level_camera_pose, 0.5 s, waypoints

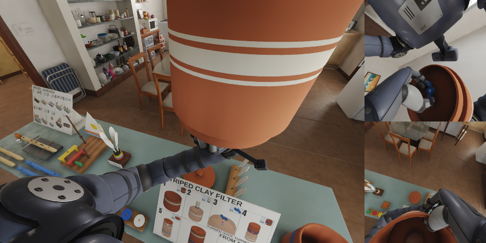R 105 53 297, -44 87 -22, 45 43 78, 3, tips 12 36 123, 22 51 126, 5 58 126, -12 58 123, -27 50 109. L 71 159 211, -3 -100 4, 71 1 71, 33, tips 20 -22 125, 23 -71 126, 6 -70 126, -10 -40 66, -21 -39 60. Base. Head 31 41. Camera 801, 0 66 75, 100 0 0
R526513324456587478545543578003t500500500i500500500m500500500r500500500l500500500 L518540303497400504571501571033t500500500i500500500m500500500r500500500l500500500 B500500500 E500500

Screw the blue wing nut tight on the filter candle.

R527512324455586475546546576000t509536481i497475486m500486493r501491497l500498499 L518540303497400505578500562058t483512497i503485500m500488500l500500499
